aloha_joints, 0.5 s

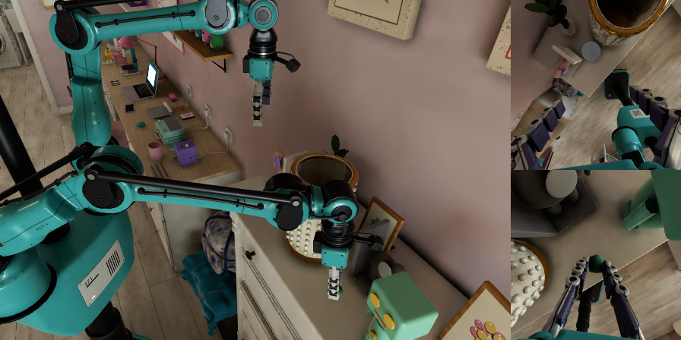R joints -18 61 100 -2 84 19, 758 45 81, 11 0 -99, -1 -100 0, 26. L joints 17 9 83 0 90 -11, 495 324 348, 0 0 -100, 11 -99 0, 116. Torso joints 483. Camera 733 -480 779, -25 77 -59, 95 30 0
[0.305, 0.159, 1.456, 0.000, 1.566, -0.191, 1.00, -0.310, 1.058, 1.741, -0.036, 1.464, 0.324, 0.23, 0.483]

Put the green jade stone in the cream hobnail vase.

[0.304, 0.158, 1.456, 0.000, 1.566, -0.190, 1.00, -0.360, 0.916, 1.453, -0.041, 1.315, 0.381, 0.14, 0.483]
